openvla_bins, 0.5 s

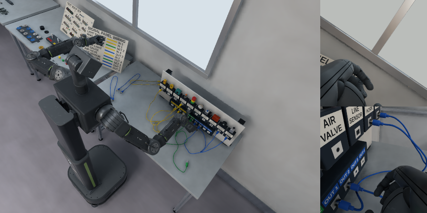R 243 149 1566, 18 7 98, 72 67 -18, 14, tips 14 21 91, 14 59 92, 5 36 63, -8 34 55, -18 32 50. L -414 -481 1557, 92 32 23, -12 79 -61, 14, tips 14 -21 90, 14 -58 91, 5 -37 62, -9 -33 56, -18 -33 50. Base. Camera 1390, 13 -60 -79

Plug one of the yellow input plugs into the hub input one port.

133 106 98 144 126 98 45 128 128 128 128 128 128 128 128 128 128 128 128 128 128 128 128 128 128 128 128 128 44 128 128 128 128 128 128 128 128 128 128 128 128 128 128 128 128 128 128
